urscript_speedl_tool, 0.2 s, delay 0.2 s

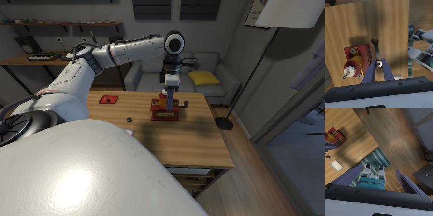R 247 73 92, 0 100 0, 68 0 -73, 128. L 32 333 390, -2 100 -1, -1 -1 -100, 23. Base. Head 47 42. Camera 508, 0 67 74, 100 0 0

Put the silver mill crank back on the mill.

speedl(in_tool([0.000, 0.000, 0.000, 0.00, 0.00, 0.00]), a=5) # right
rq_move(0) # right
speedl(in_tool([-0.032, -0.192, -0.135, 0.00, 0.06, 0.00]), a=5) # left
rq_move(255) # left
set_base([0.000, 0.000, 0.00])
set_head([0.00, 0.00])
